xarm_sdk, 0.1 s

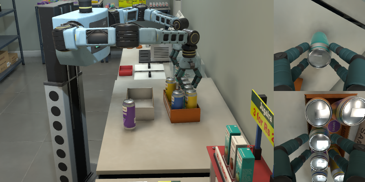R 549 6 145, 0 0 -100, -92 -40 0, 40, tips 19 -27 130, 19 29 131, -19 27 131, -19 -25 131. L 421 389 126, 0 -1 -100, 72 69 0, 37, tips 18 26 131, 19 -27 131, -19 -28 131, -19 28 131. Base. Camera 849 -1466 699, -33 87 -36, 94 34 -3
right.set_servo_cartesian([548.7, 6.4, 145.1, -180.0, -0.1, -66.5])
right.set_gripper_position(302)
right.move_thumb(18.9, -27.0, 130.4)
right.move_index(18.6, 28.8, 131.0)
right.move_middle(-18.6, 26.6, 130.9)
right.move_ring(-18.6, -25.0, 130.7)
left.set_servo_cartesian([421.4, 389.1, 126.2, -179.8, 0.3, 133.6])
left.set_gripper_position(279)
left.move_thumb(18.2, 26.2, 131.2)
left.move_index(18.6, -26.6, 131.2)
left.move_middle(-18.6, -28.2, 130.9)
left.move_ring(-18.6, 27.5, 131.1)
base.move(0.0, 0.0, 0.0)

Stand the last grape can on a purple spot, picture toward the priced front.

right.set_servo_cartesian([519.9, -26.1, 179.4, -180.1, -0.2, -63.4])
right.set_gripper_position(321)
right.move_thumb(18.8, -28.4, 130.4)
right.move_index(18.6, 30.4, 130.9)
right.move_middle(-18.6, 29.9, 130.9)
right.move_ring(-18.6, -29.5, 130.7)
left.set_servo_cartesian([421.1, 389.1, 126.2, -179.8, 0.3, 133.6])
left.set_gripper_position(118)
left.move_thumb(18.2, 12.9, 127.2)
left.move_index(18.6, -5.9, 124.7)
left.move_middle(-18.6, -8.0, 124.9)
left.move_ring(-18.6, 7.4, 125.0)
